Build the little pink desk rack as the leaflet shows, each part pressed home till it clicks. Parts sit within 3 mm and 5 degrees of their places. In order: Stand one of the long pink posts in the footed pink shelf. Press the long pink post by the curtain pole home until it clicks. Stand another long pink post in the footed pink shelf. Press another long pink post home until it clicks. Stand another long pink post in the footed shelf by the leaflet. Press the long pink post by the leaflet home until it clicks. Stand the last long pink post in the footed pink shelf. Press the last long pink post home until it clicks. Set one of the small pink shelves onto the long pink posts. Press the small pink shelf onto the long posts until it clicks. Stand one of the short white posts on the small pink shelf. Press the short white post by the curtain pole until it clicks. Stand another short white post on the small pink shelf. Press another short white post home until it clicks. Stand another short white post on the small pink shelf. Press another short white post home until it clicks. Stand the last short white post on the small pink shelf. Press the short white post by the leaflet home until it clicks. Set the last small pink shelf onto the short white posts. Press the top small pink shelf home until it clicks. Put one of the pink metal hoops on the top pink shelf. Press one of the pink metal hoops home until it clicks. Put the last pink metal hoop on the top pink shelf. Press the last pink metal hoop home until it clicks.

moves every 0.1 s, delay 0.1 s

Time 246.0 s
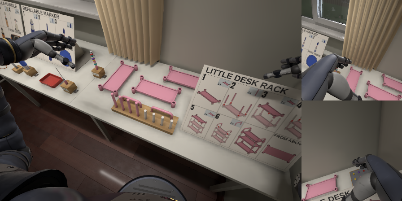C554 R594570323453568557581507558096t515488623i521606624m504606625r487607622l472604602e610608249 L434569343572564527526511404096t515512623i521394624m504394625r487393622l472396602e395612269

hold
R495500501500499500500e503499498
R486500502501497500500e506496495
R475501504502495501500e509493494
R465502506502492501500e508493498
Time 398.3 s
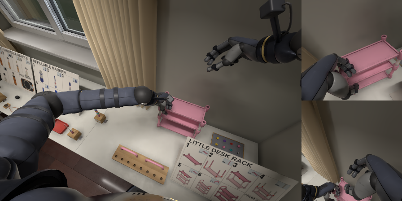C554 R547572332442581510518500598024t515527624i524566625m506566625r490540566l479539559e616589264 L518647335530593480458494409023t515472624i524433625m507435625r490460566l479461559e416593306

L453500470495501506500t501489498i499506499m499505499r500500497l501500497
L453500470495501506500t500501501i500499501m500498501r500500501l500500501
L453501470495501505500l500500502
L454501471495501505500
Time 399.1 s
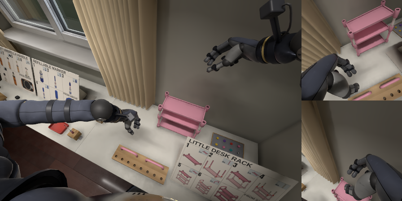C554 R547572331442581510518500598024t515527624i524566625m506566625r490540566l479539559e616589264 L478650310515593467459475412023t515472625i524434626m506434626r490460566l478461560e384581289

L475542484494501507500
L486550491494501507500
L494552497495501506500
L499550499496500505500e518521509
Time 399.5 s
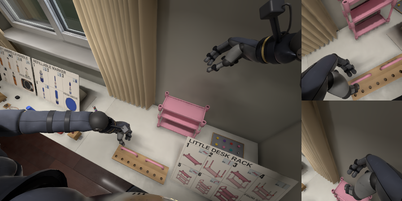C554 R547572331442581510518500598024t515527624i524566625m506566625r490540566l479539559e616589264 L468668304506591459461464416024t515473625i524434626m506434626r490460566l478461560e382584284

L500544500497500504500
L500532501498500503500
L500522500499500502500
L500511500
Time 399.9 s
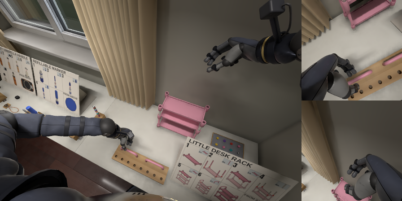C554 R547572331442581510518500598024t515527624i524566625m506566625r490540566l479539559e616589264 L468686303500589454463458417024t515473625i524434626m506434626r490460566l478461560e390593287

L500503500
L500500500500500500500
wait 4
L501500500
hold
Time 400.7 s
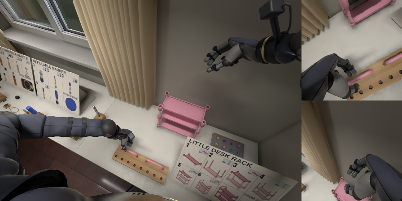C554 R547572331442581510518500598024t515527624i524566625m506566625r490540566l479539559e616589264 L468687304500589454463458417024t515473625i524434626m506434626r490460566l478461560e390593288

hold
hold
L500506499
L500513497
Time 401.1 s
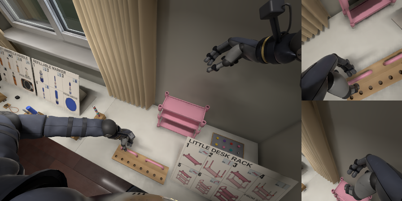C554 R547572331442581510518500598024t515527624i524566625m506566625r490540566l479539559e616589264 L468687304500589454463458417024t515473625i524434626m506434626r490460566l478461560e391594288

L500517497
L500517497
L501515497
L501512497
